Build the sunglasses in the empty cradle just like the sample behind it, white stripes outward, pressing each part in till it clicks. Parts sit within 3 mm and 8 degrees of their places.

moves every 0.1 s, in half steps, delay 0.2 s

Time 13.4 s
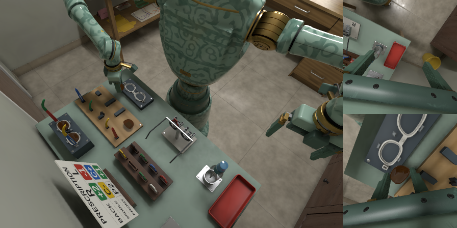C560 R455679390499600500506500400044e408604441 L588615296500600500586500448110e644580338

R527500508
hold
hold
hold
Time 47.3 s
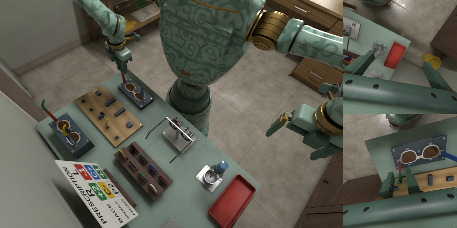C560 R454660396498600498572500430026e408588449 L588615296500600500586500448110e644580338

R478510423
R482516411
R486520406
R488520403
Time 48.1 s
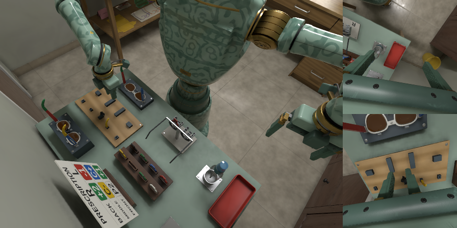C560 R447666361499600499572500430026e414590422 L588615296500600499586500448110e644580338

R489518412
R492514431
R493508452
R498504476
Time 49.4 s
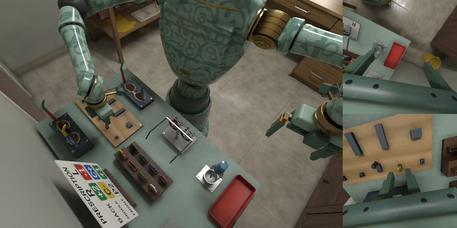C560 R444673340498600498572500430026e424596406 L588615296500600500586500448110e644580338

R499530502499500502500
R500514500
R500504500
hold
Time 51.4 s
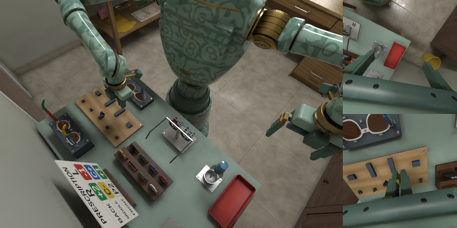C560 R464663359498600498572500430006e420588412 L588615296500600500586500448110e644580338

R569460565
R553476550
R535492534
R518500516
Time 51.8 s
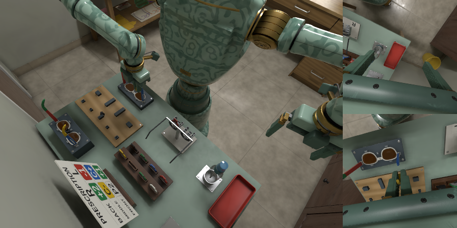C560 R476656371499600500572500430006e420585413 L588615296500600500586500448110e644580338

hold
R502500501501500498500
hold
hold
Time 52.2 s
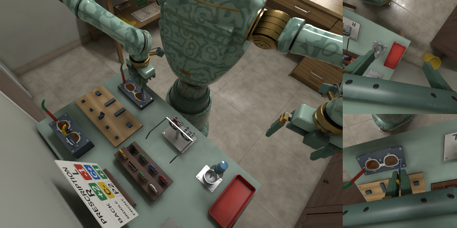C560 R479656374500600501572500430006e421584412 L588615296500600500586500448110e644580338

R499500502499500502500
R497502500
R499508502
R500512500
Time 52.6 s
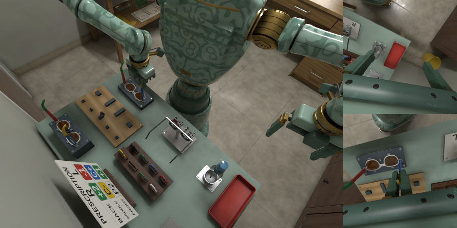C560 R479656374499600500572501430006e421585412 L588615296500600500586500448110e644580338

R500514500
R499516502
R498522503
R498528503
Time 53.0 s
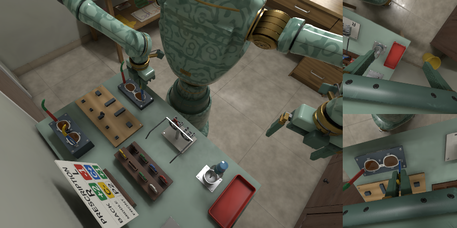C560 R479659374499600500572500430006e421586412 L588615296500600500586500448110e644580338

R498522503
R498522503
hold
hold
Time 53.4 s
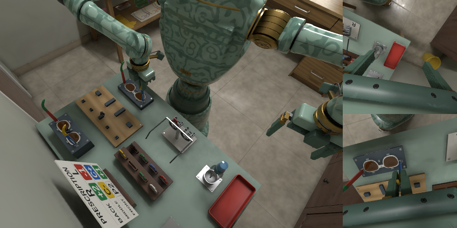C560 R479660374499600499572500430006e420587412 L588615296499600499586500448110e644580338

R499512502500500500500
R499502502
R500500500
R500500500500500500520
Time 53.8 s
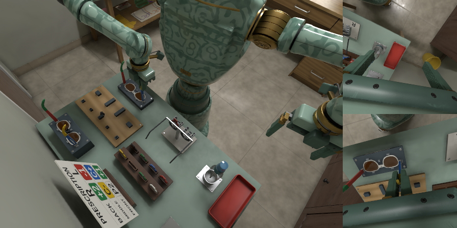C560 R479660374499600499572500430006e420587412 L588615296500600500586500448110e644580338

hold
hold
hold
R498498499
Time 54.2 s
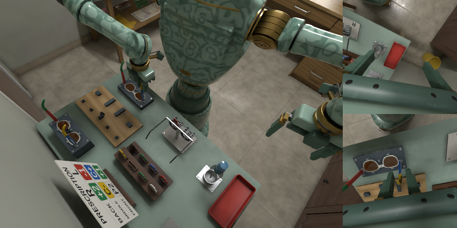C560 R479660374499600499572500430026e420587412 L588615296500600500586500448110e644580338

R485496486
R468494473497498500496
R442496464488488503500
R423500459481478505500
R416502462477474507500
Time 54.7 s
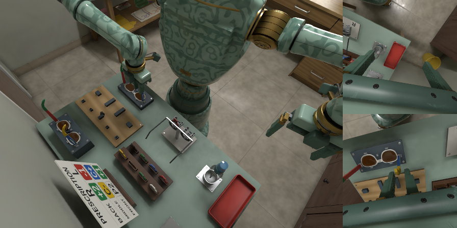C560 R472659368499600495574498433022e418586415 L588615296500600500586500448110e644580338

R417500464474474508500
R420502467473472509500
R425504470473472509500
R433510476473472509500
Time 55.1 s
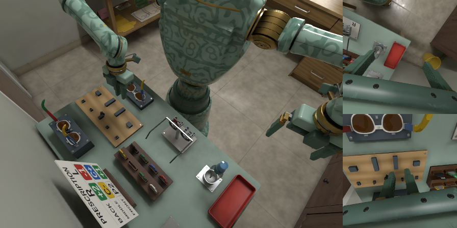C560 R456660361497598480585492448022e414586424 L588615296499600500586500448110e644580338

R443516482474472508500
R454520491474472508500
R462524497474474508500
R469528501474472508500
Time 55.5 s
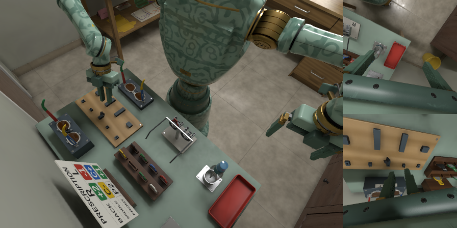C560 R442663356498591458595489472022e409591439 L588615296499600500586500448110e644580338

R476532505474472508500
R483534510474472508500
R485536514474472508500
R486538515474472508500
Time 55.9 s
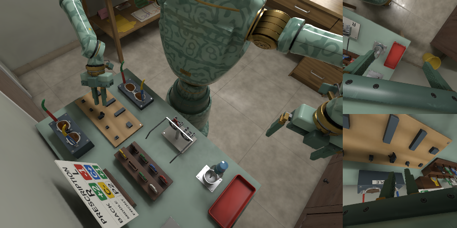C560 R437669356503582443599491492022e407596447 L588615296499600500586500448110e644580338

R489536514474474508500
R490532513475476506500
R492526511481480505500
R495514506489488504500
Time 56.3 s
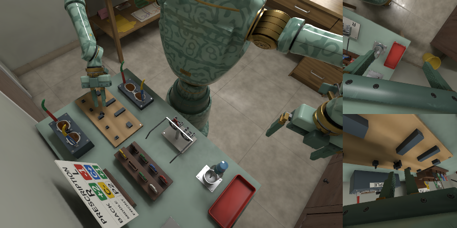C560 R434677359511571430599497513022e407603457 L588615296500600500586500448110e644580338

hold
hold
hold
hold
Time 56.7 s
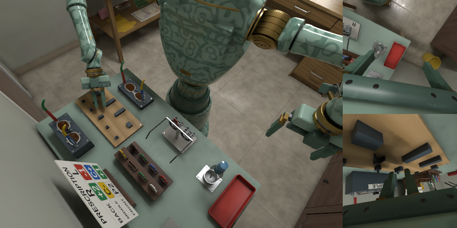C560 R433680360515566426598501521022e408606460 L588615296500600500586500448110e644580338

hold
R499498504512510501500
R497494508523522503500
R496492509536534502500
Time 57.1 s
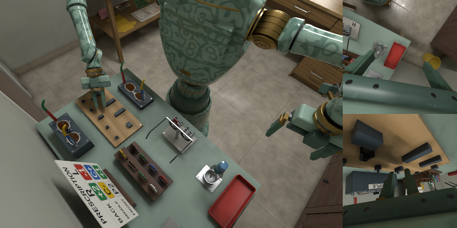C560 R433680360513568428598500518022e408605459 L588615296500600500586500448110e644580338

R497490510544542501500
R498490513550544497500
R496490515549546495500
R495490514544550491500
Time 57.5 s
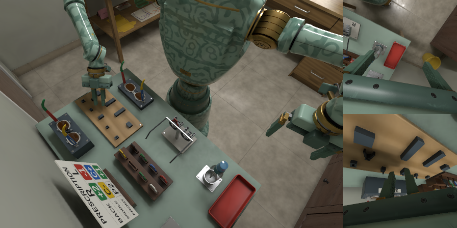C560 R432678363495587451599499490022e407600450 L588615296500600500586500448110e644580338

R494492511537554488500
R496494509527558488500
R496496509521562489500
R497496508516566489500e506494469
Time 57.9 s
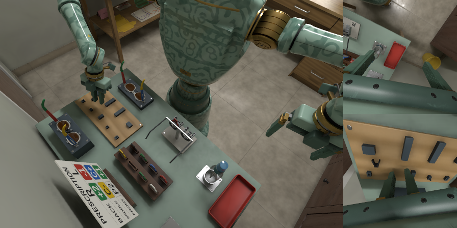C560 R431676366490597480588499452022e409596438 L588615296500600500586500448110e644580338

R497496508511570488500
R494496508508576489500
R492498507506582492500
R494500508503584492500
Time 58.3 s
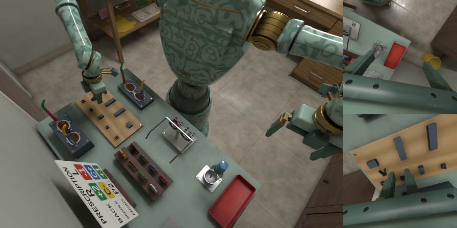C560 R430675367491599494551500414022e410596433 L588615296500600500586500448110e644580338

R495500506502582494500
R495500506501584496500
R495500506500584497500
R492500507500584500500
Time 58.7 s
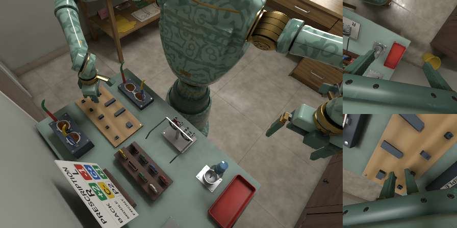C560 R429676368494600501499501400022e410598433 L588615296500600500586500448110e644580338

R494500505500584500500
R495502506500584500500
R494500505500584500500
R494500505500584500500
